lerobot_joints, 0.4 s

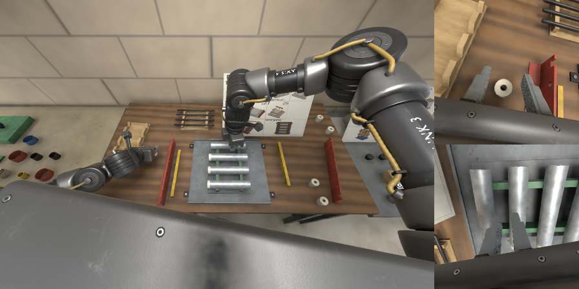R joints 96 -5 -114 92 -65 6 75, 469 14 113, 0 0 -100, -93 -36 0, 16. L joints -7 60 -35 135 9 -68 -115, 417 372 72, 70 12 -71, 17 -99 0, 48. Torso joints 819. Base. Head 10 57. Camera 119 13 661, 53 10 -84, 18 -98 0
{"right_j1.pos": 96.4, "right_j2.pos": -4.7, "right_j3.pos": -114.4, "right_j4.pos": 91.6, "right_j5.pos": -64.8, "right_j6.pos": 5.9, "right_j7.pos": 74.9, "right_grip.pos": 15, "left_j1.pos": -6.9, "left_j2.pos": 60.5, "left_j3.pos": -35.2, "left_j4.pos": 134.7, "left_j5.pos": 9.0, "left_j6.pos": -68.5, "left_j7.pos": -114.8, "left_grip.pos": 43, "t1.pos": 818.8, "forward.pos": 0.0, "left.pos": 0.0, "turn_left.pos": 0.0, "pan.pos": 10.4, "tilt.pos": 57.3}

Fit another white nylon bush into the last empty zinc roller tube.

{"right_j1.pos": 96.3, "right_j2.pos": -4.7, "right_j3.pos": -114.4, "right_j4.pos": 91.5, "right_j5.pos": -64.8, "right_j6.pos": 5.8, "right_j7.pos": 74.9, "right_grip.pos": 15, "left_j1.pos": -8.8, "left_j2.pos": 58.6, "left_j3.pos": -33.0, "left_j4.pos": 134.2, "left_j5.pos": 9.4, "left_j6.pos": -68.1, "left_j7.pos": -117.4, "left_grip.pos": 43, "t1.pos": 819.7, "forward.pos": 0.0, "left.pos": 0.0, "turn_left.pos": 0.0, "pan.pos": 10.3, "tilt.pos": 57.2}
